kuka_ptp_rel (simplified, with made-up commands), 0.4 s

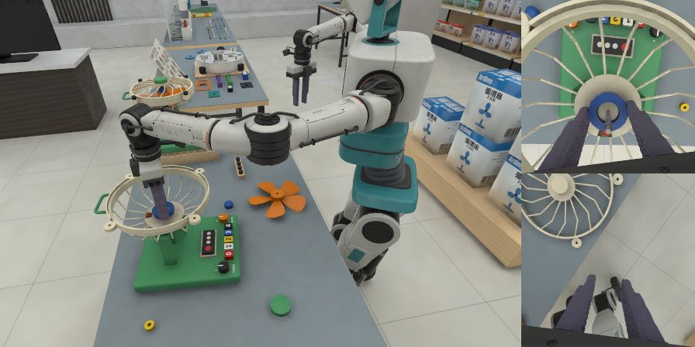R joints 116 68 -116 127 -83 83 -90, 352 -285 211, 0 0 -100, -55 -83 0, 38. L joints 92 55 -93 60 91 -90 -136, 542 484 198, 0 0 -100, -64 77 0, 56. Torso joints 388. Base. Camera 72 980 756, 28 -76 -59, -94 -33 -2

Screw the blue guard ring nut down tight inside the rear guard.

R: PTP_REL {A1 0.02, A2 0.06, A3 -0.02, A4 0.06, A5 -0.02, A6 0.00, A7 0.01}
L: PTP_REL {A1 -0.93, A2 0.17, A3 1.67, A4 0.19, A5 -0.89, A6 -0.46, A7 -24.42}
L: GRIP(66.9)
